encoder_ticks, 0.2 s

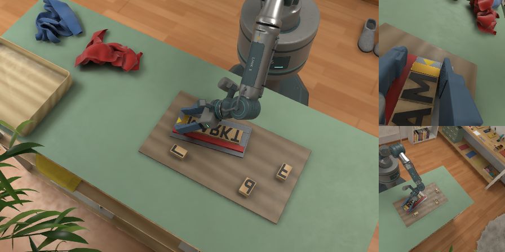R joints 8 44 87 -62 69 -55, 615 -288 51, -13 -81 -57, -99 14 2, 62. Torso joints 39. Base. Camera 1297 -86 1221, -47 -13 -87, -20 98 -4
2138,2549,3036,1341,2833,1421,62,39,0,0,2048

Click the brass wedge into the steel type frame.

2138,2539,3041,1343,2835,1415,62,39,0,0,2048
